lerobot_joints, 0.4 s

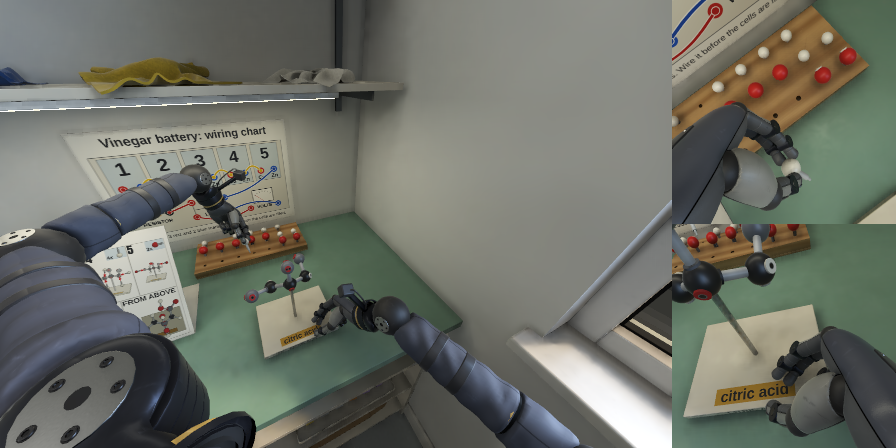R joints 54 -4 -80 81 63 -48 56, 369 287 47, -56 46 -69, 75 64 -18, 22, tips 15 29 125, 23 65 126, 6 66 125, -10 40 66, -22 39 59. L joints 90 95 -89 78 97 -76 39, 410 620 156, -10 -54 -84, -60 -64 48, 13, tips 16 -32 124, 24 -59 125, 7 -61 125, -10 -43 56, -22 -42 51. Torso joints 710. Base. Head 36 34. Camera 122 52 590, 67 49 -56, 58 -81 0
{"right_j1.pos": 54.4, "right_j2.pos": -4.1, "right_j3.pos": -79.7, "right_j4.pos": 81.4, "right_j5.pos": 62.6, "right_j6.pos": -47.7, "right_j7.pos": 56.2, "right_grip.pos": 23, "right_thumb_x.pos": 14.6, "right_thumb_y.pos": 28.5, "right_thumb_z.pos": 124.5, "right_index_x.pos": 23.3, "right_index_y.pos": 64.8, "right_index_z.pos": 125.6, "right_middle_x.pos": 6.2, "right_middle_y.pos": 65.9, "right_middle_z.pos": 125.5, "right_ring_x.pos": -9.8, "right_ring_y.pos": 40.2, "right_ring_z.pos": 66.4, "right_little_x.pos": -21.7, "right_little_y.pos": 38.8, "right_little_z.pos": 59.3, "left_j1.pos": 89.7, "left_j2.pos": 94.6, "left_j3.pos": -88.8, "left_j4.pos": 77.6, "left_j5.pos": 97.3, "left_j6.pos": -76.0, "left_j7.pos": 38.7, "left_grip.pos": 14, "left_thumb_x.pos": 15.9, "left_thumb_y.pos": -31.7, "left_thumb_z.pos": 124.3, "left_index_x.pos": 24.0, "left_index_y.pos": -59.4, "left_index_z.pos": 125.5, "left_middle_x.pos": 6.5, "left_middle_y.pos": -60.8, "left_middle_z.pos": 124.8, "left_ring_x.pos": -10.4, "left_ring_y.pos": -42.6, "left_ring_z.pos": 55.6, "left_little_x.pos": -22.0, "left_little_y.pos": -41.8, "left_little_z.pos": 50.6, "t1.pos": 709.7, "forward.pos": 0.0, "left.pos": 0.0, "turn_left.pos": 0.0, "pan.pos": 35.8, "tilt.pos": 33.8}

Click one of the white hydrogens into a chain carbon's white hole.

{"right_j1.pos": 55.4, "right_j2.pos": -3.6, "right_j3.pos": -84.2, "right_j4.pos": 79.7, "right_j5.pos": 64.4, "right_j6.pos": -42.5, "right_j7.pos": 56.6, "right_grip.pos": 23, "right_thumb_x.pos": 14.6, "right_thumb_y.pos": 28.4, "right_thumb_z.pos": 124.5, "right_index_x.pos": 23.3, "right_index_y.pos": 65.0, "right_index_z.pos": 125.7, "right_middle_x.pos": 6.2, "right_middle_y.pos": 65.8, "right_middle_z.pos": 125.4, "right_ring_x.pos": -9.8, "right_ring_y.pos": 40.2, "right_ring_z.pos": 66.5, "right_little_x.pos": -21.5, "right_little_y.pos": 38.8, "right_little_z.pos": 59.1, "left_j1.pos": 89.1, "left_j2.pos": 95.4, "left_j3.pos": -92.6, "left_j4.pos": 80.7, "left_j5.pos": 120.9, "left_j6.pos": -79.7, "left_j7.pos": 24.1, "left_grip.pos": 0, "left_thumb_x.pos": 17.2, "left_thumb_y.pos": -40.7, "left_thumb_z.pos": 122.1, "left_index_x.pos": 22.8, "left_index_y.pos": -54.0, "left_index_z.pos": 123.7, "left_middle_x.pos": 6.2, "left_middle_y.pos": -58.0, "left_middle_z.pos": 123.6, "left_ring_x.pos": -10.6, "left_ring_y.pos": -42.8, "left_ring_z.pos": 55.3, "left_little_x.pos": -21.3, "left_little_y.pos": -41.0, "left_little_z.pos": 51.2, "t1.pos": 709.0, "forward.pos": 0.0, "left.pos": 0.0, "turn_left.pos": 0.0, "pan.pos": 35.7, "tilt.pos": 33.8}
